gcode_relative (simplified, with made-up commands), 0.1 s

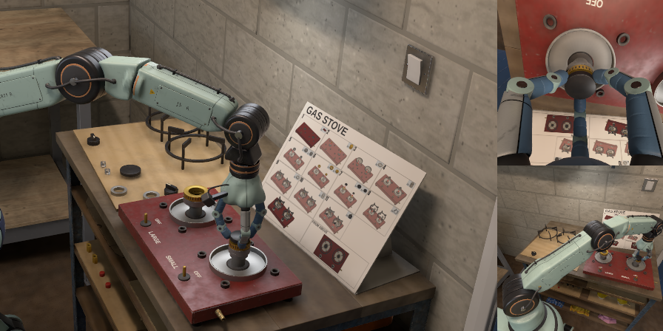R 480 -473 125, 1 0 -100, 29 96 0, 36, tips 0 -25 146, 23 13 147, -23 13 147. Base. Camera -149 -1677 988, 42 79 -46, 90 -44 7

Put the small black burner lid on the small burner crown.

G91 G1 X-0.3 Y-0.1 Z-0.5 A0.0 B0.0 C0.0 S21.8
